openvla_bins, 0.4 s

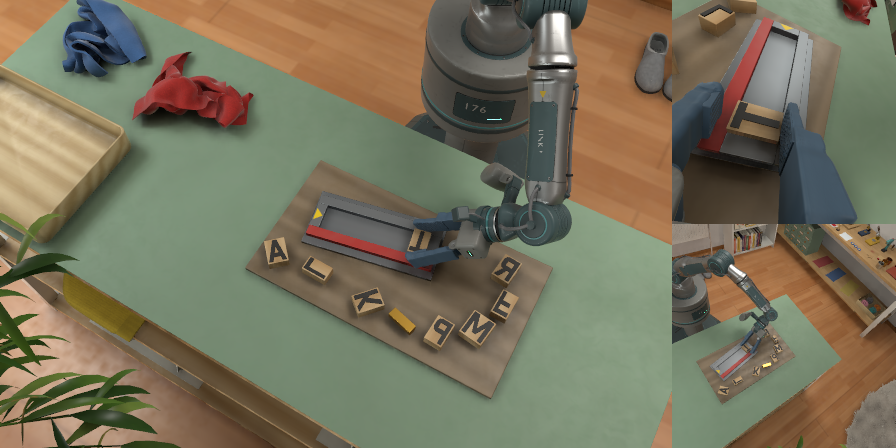R 165 7 1335, -74 4 67, 34 -84 43, 62. Base. Camera 1221, -4 -49 -87

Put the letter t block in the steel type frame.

123 120 109 127 123 113 174 128 128 128
